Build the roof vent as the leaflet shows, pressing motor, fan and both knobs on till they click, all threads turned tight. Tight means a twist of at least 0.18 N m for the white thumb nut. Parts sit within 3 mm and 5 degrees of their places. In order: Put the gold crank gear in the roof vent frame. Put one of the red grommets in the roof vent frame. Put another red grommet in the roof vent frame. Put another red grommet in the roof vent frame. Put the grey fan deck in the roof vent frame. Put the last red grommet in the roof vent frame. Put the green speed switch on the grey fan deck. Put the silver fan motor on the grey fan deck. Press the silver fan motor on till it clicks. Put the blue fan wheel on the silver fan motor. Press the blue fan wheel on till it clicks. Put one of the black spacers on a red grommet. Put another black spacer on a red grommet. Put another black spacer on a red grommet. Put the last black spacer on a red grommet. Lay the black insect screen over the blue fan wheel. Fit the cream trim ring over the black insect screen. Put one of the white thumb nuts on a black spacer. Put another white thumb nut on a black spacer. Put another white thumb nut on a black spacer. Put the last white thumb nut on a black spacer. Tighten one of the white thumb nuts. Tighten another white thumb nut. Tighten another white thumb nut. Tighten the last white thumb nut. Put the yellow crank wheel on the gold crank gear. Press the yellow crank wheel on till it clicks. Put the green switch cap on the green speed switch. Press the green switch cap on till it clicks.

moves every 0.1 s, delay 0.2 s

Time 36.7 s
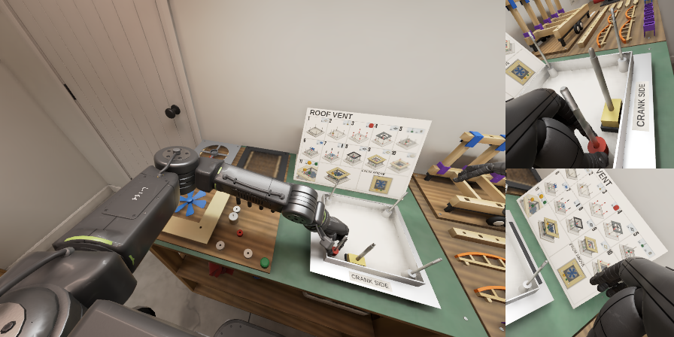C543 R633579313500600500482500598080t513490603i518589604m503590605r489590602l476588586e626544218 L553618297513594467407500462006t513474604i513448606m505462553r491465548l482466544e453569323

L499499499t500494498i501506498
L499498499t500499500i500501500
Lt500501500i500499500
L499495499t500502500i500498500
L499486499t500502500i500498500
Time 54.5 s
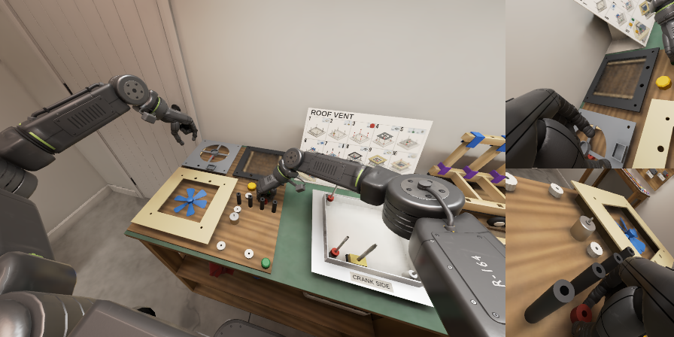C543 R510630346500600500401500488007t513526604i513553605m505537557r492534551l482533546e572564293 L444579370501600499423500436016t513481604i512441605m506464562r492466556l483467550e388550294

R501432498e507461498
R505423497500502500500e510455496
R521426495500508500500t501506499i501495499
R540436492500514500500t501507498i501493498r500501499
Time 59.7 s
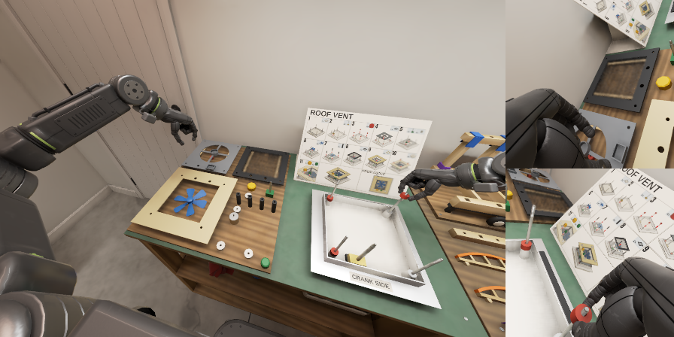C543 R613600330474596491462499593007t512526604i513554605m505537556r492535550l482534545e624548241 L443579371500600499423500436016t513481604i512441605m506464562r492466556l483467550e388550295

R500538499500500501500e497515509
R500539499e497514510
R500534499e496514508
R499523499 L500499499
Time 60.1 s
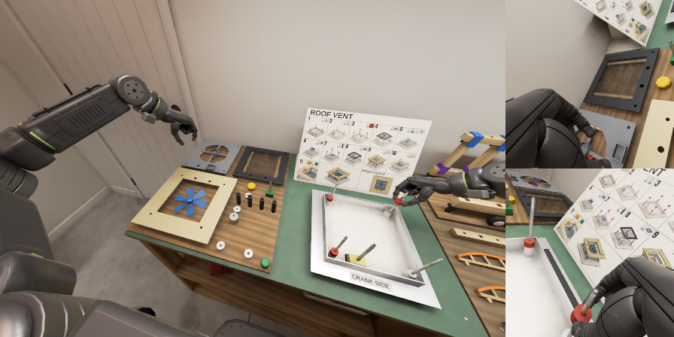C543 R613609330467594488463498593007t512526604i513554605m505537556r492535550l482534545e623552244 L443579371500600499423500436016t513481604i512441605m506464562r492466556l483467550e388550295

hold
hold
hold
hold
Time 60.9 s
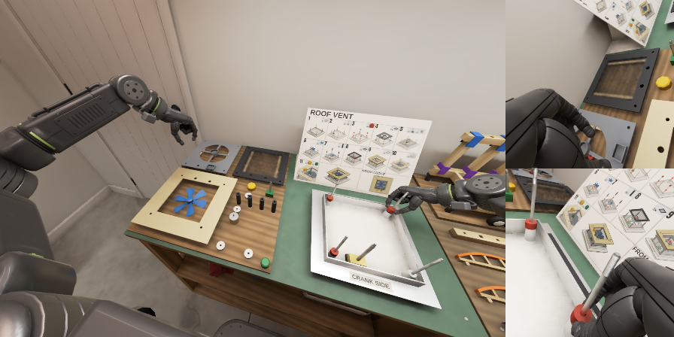C543 R613618330467594488463498593007t513526604i513553605m505537556r492535550l482534545e623556245 L443579371500600499423500436016t513481604i512441605m506464562r492466556l483467550e388550295

R500495499t500498500i500502500
R500486499t500497500i500502499
R500473499t500497500i500503500
R499453499t500496500i500504500m500500502r500500502l500500501
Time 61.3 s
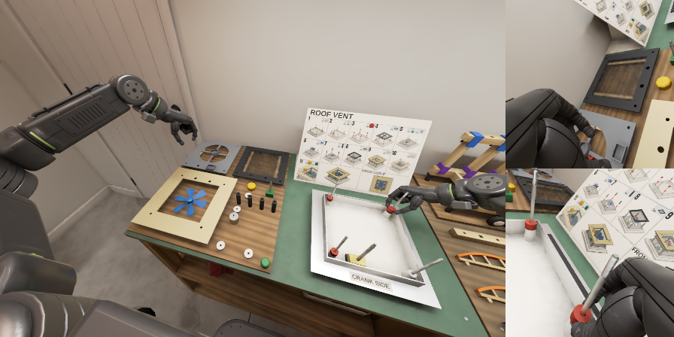C543 R613618330467594488463498593009t512524604i513555606m505537556r492535550l482534545e623556245 L443579371500600499423500436016t513481604i512441605m506464562r492466556l483467550e388550295

R499437498500500499500m500500504r500498503l500499503
R500427495502501494500m500500505r500499504l500499503e503471486
R503427490504501488500m500500504r500499503l500499503e503468478
R504435485506502481500m500500502
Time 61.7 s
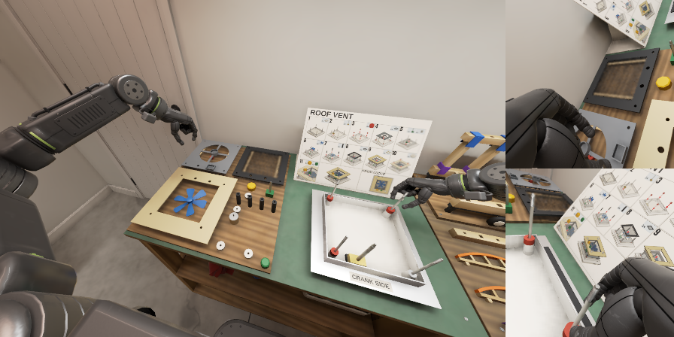C543 R613606330467594488463498593014t512520604i513559605m505537558r492535552l482534546e623552243 L443579371500600499423500436016t513481604i512441605m506464562r492466556l483467550e388550294

R506447482508503476500m500500502r500500501
R505460483507503477500l500500501
R504472486506502481500
R503483491504501488500
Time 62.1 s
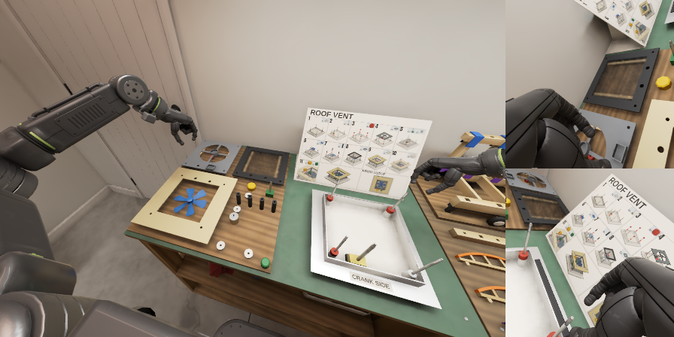C543 R616584326487599495465500594015t512520604i513560605m505536562r492534555l482533549e625542232 L443579371500600499423500436016t513481604i512441605m506464562r492466556l483467550e388550295

hold
hold
hold
hold
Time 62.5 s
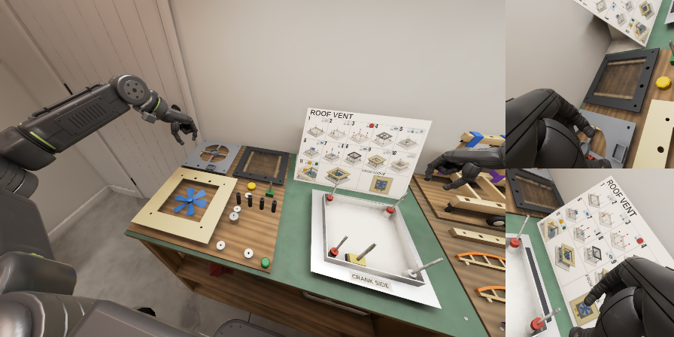C543 R617579324500600500466500594015t512520604i513560605m505536562r492534555l482533550e625541228 L443579371500600499423500436016t513481604i512441605m506464562r492466556l483467550e388550295

hold
Lt500503501i501495501m499500504
Lt500512502i502486502m499496519
Lt500522501i504478501m498479536
Lt500525498i505477498m499459538
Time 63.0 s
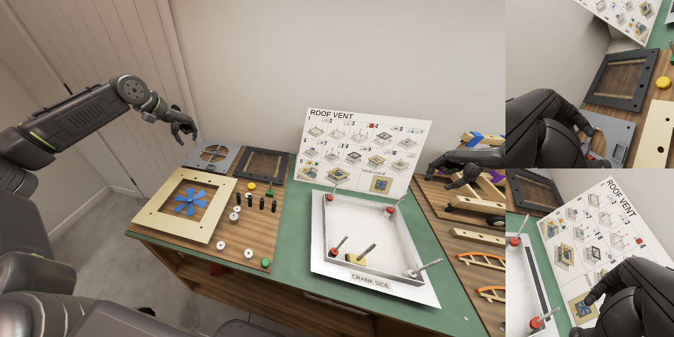C543 R617578324500600500466500594015t512520604i513560605m505536562r492534555l482533550e625541228 L443579371500600499423500436023t513485605i513435606m505464568r492466556l483467550e388550295

Lt500519497i506484497m500452524
Lm502466507
Lt500504499m502482500
hold
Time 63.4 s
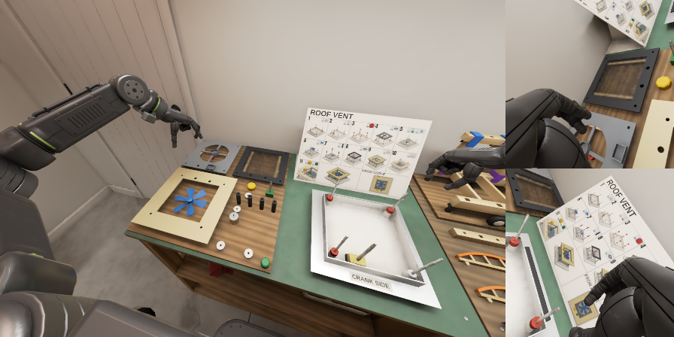C543 R617579324500600500466500594015t512520604i513560605m505536562r492534555l482533550e625541228 L443579371500600499423500436078t513508604i519414605m504422606r492466556l483467550e388550295

hold
Lm500499500 B500505500
B500515500
B500527500
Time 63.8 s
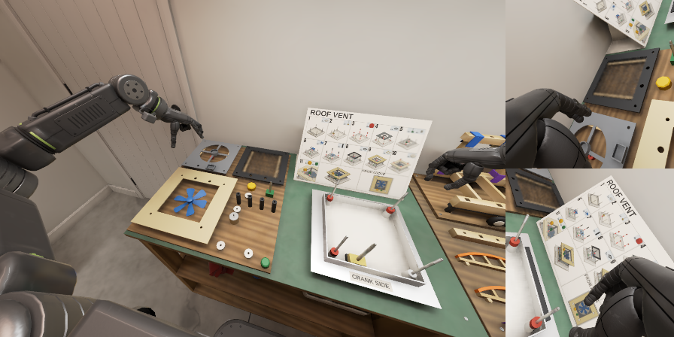C543 R617579324500600500466500594015t512520604i513560605m505536562r492534555l482533550e625541228 L443579371500600499423500436081t512510603i520412605m506411605r492466556l483467550e388550295

B501537500
B501546500
B501554499
B501561499
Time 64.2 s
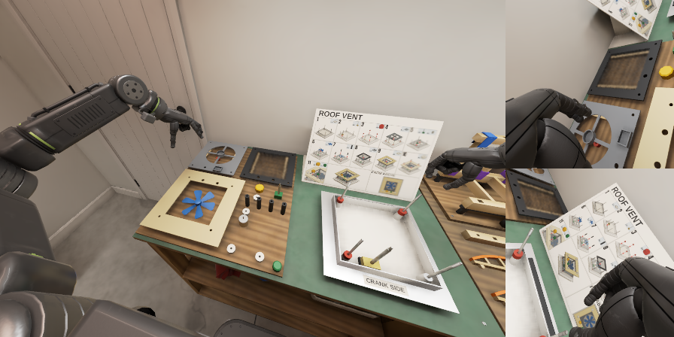C543 R616579324500600500466500594015t512520604i513560605m505536562r492534555l482533550e625541229 L443579371500600499423500436081t512510603i520412605m505411605r492466556l483467550e387550295

B501565499
B501568500
B501568500
B501567499
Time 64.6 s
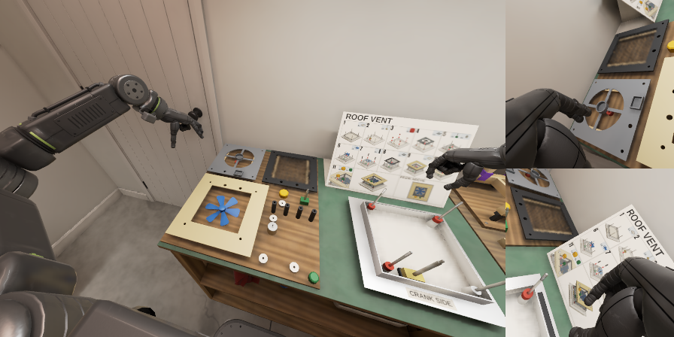C543 R617579324500600500466500594015t512520604i513560605m505536562r492534555l482533550e628541228 L443579371500600499423500436081t512510603i520412605m505411605r492466556l483467550e391550294

B501563499
B501559499
B501552500
B501544500
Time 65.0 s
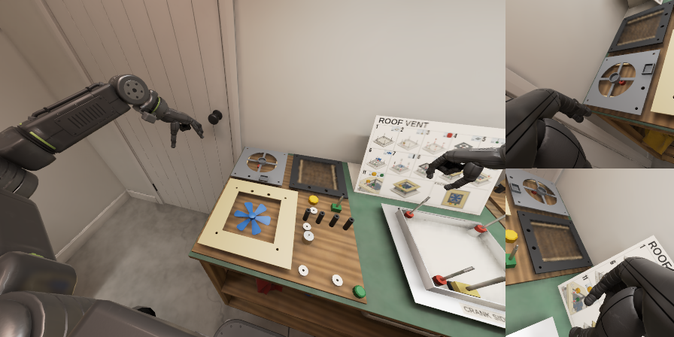C543 R617578324500600500466500594015t512520604i513560605m505536562r492534555l482533550e629541227 L444579371501600499423500436081t512510603i520412605m505411605r492466556l483467550e392550294

B501534500
B500523500
B500512500
hold
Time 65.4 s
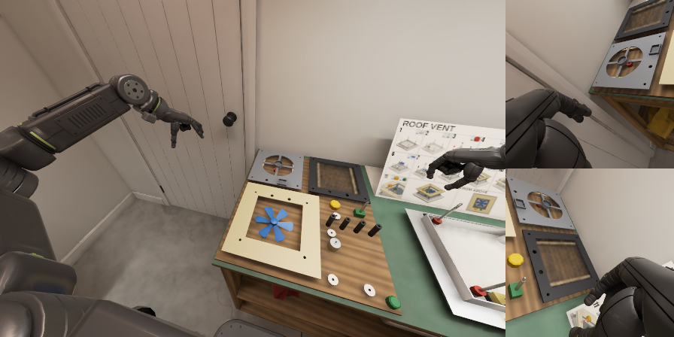C543 R618578323501600500466500594015t512520604i513560605m505536562r492534555l482533550e627541228 L444579371501600499423500436081t512510603i520412605m505411605r492466556l483467550e390550294

hold
hold
hold
hold
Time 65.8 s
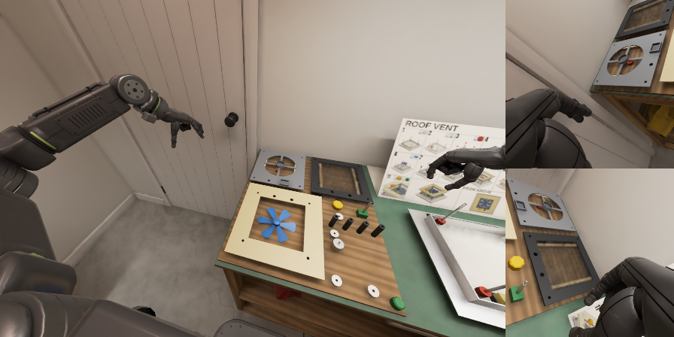C543 R617579324500600500466500594015t512520604i513560605m505536562r492534555l482533550e625541228 L444579371500600499423500436081t512510603i520412605m505411605r492466556l483467550e388550295

hold
hold
hold
L511503502500498500500t500497501i500503501m500503500
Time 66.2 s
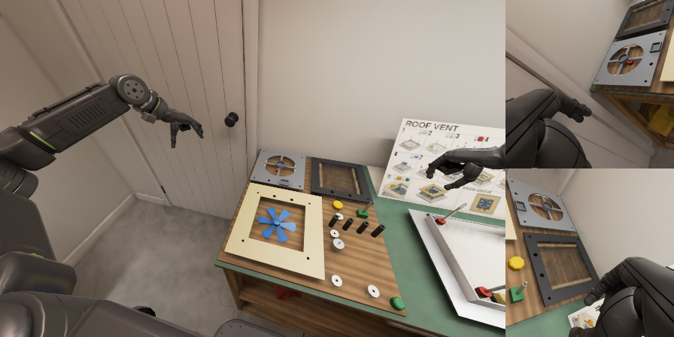C543 R617578324500600500466500594015t512520604i513560605m505536562r492534555l482533550e626541228 L443579371500600499423500436081t512510603i520412605m505411605r492466556l483467550e388550295

L522507505500495500500t500492501i500509500m500509500
L539513510500492500500t500489501i500511500m500512500
L553518514500489500500t500488500i500509499m500512500
L565522517501487500500t500489500i500508500m500511500
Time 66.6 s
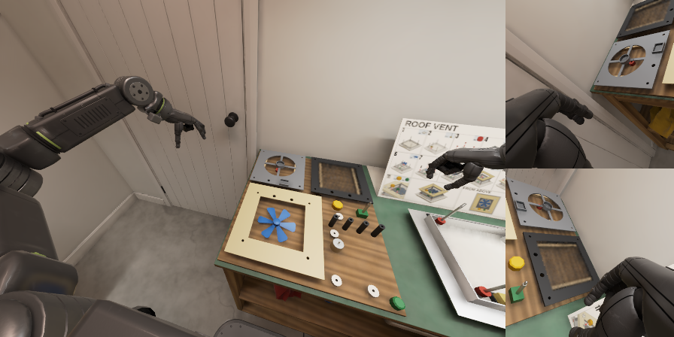C543 R617578324500600500466500594015t512520604i513560605m505536562r492534555l482533550e625541228 L449581372500600499426500433071t513503605i520421606m505418605r492466556l483467550e390550297

L572524518501485500500t500496500m500505500
L576524519501485500500t500495500m500505500e548500538
L577525519501484500500t500494500m500501500r500500499e556499539
L577525520501484500500t500498500m500502500r499500500
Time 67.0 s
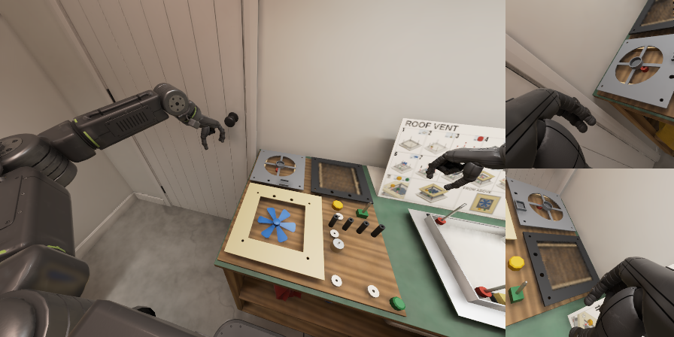C543 R617579324500600500466500594015t512520604i513560605m505536562r492534555l482533550e625541228 L466587377500600499435499424054t513495605i520429606m505428605r492466556l483467550e398551305

L577525520501484500500t500498500i500501500m500502500
L578526520501484500500t500501500m500501500
L578526519501484500500
L577526519502484500500
